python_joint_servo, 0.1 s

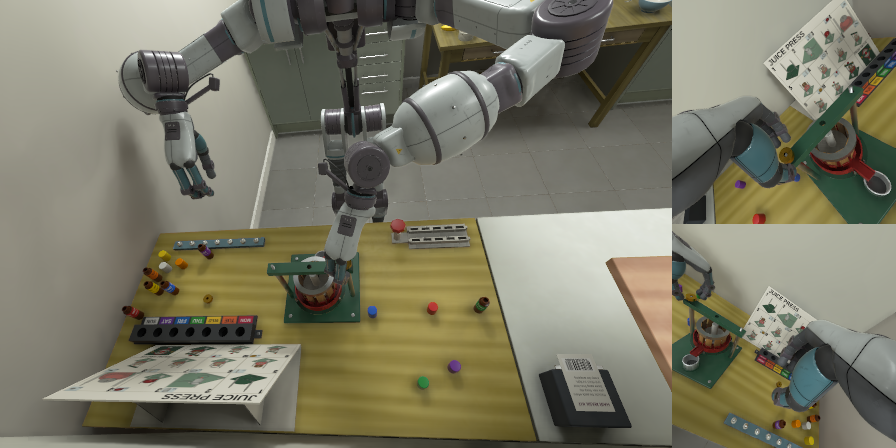R joints 41 68 -16 131 60 -89 43, 538 -351 368, 3 0 -100, 100 0 3, 41, tips 21 27 153, 34 89 154, 9 88 155. L joints 104 32 -108 102 60 -54 64, 713 -13 240, 0 -1 -100, -94 34 0, 41, tips 22 -27 153, 34 -88 155, 9 -88 154. Torso joints 571. Base. Camera 1045 53 899, -55 -12 -82, -2 99 -13
right.servo_j([0.707, 1.191, -0.277, 2.283, 1.054, -1.561, 0.756])
right.gripper.move(0.041)
right.move_thumb(0.021, 0.027, 0.153)
right.move_index(0.034, 0.089, 0.154)
right.move_middle(0.009, 0.088, 0.155)
left.servo_j([1.819, 0.555, -1.879, 1.781, 1.055, -0.937, 1.120])
left.gripper.move(0.041)
left.move_thumb(0.022, -0.027, 0.153)
left.move_index(0.034, -0.088, 0.155)
left.move_middle(0.009, -0.088, 0.154)
torso.move(0.571)
base.move(0.000, 0.000, 0.000)

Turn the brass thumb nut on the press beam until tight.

right.servo_j([0.703, 1.191, -0.278, 2.281, 1.053, -1.558, 0.754])
right.move_thumb(0.021, 0.028, 0.153)
right.move_index(0.033, 0.089, 0.155)
right.move_middle(0.009, 0.089, 0.155)
left.servo_j([1.810, 0.476, -1.867, 1.780, 0.975, -1.223, 1.542])
left.move_thumb(0.021, -0.027, 0.153)
left.move_index(0.034, -0.089, 0.154)
left.move_middle(0.009, -0.089, 0.154)
